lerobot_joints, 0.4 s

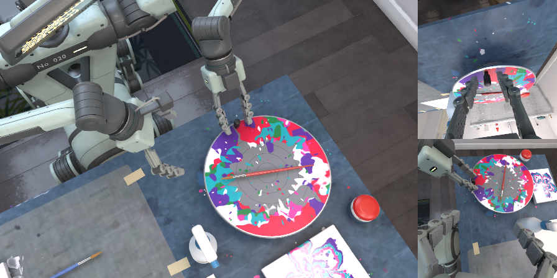R joints 129 16 -92 87 -55 70 4, 494 138 204, 17 47 -87, 94 -34 0, 116. L joints -19 104 49 130 -85 82 -129, 471 303 101, 54 0 -84, 0 100 0, 46. Torso joints 173. Camera 791 56 988, -33 17 -93, 47 88 0
{"right_j1.pos": 128.6, "right_j2.pos": 16.1, "right_j3.pos": -91.8, "right_j4.pos": 87.3, "right_j5.pos": -55.0, "right_j6.pos": 70.2, "right_j7.pos": 3.9, "right_grip.pos": 100, "left_j1.pos": -18.6, "left_j2.pos": 103.6, "left_j3.pos": 49.3, "left_j4.pos": 130.5, "left_j5.pos": -85.5, "left_j6.pos": 82.2, "left_j7.pos": -129.4, "left_grip.pos": 40, "t1.pos": 173.3}

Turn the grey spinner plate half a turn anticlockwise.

{"right_j1.pos": 128.6, "right_j2.pos": 16.1, "right_j3.pos": -91.8, "right_j4.pos": 87.3, "right_j5.pos": -55.0, "right_j6.pos": 70.2, "right_j7.pos": 3.9, "right_grip.pos": 100, "left_j1.pos": -17.1, "left_j2.pos": 105.2, "left_j3.pos": 50.3, "left_j4.pos": 128.5, "left_j5.pos": -82.7, "left_j6.pos": 83.6, "left_j7.pos": -130.3, "left_grip.pos": 39, "t1.pos": 173.4}
